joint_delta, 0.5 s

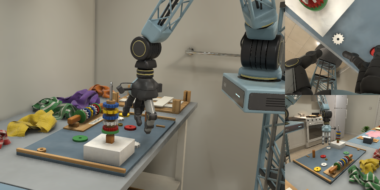R joints -61 39 -50 132 57 35 34, 502 146 877, -1 -1 -100, 37 -93 0, 62, tips 0 -44 168, 30 125 157, 0 41 170, -30 124 157. Torso joints 509. Camera 495 1294 1243, 1 -98 -22, -100 -2 4

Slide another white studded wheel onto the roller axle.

R594554581462562464364501t500499500i500500500m500500500r500499501
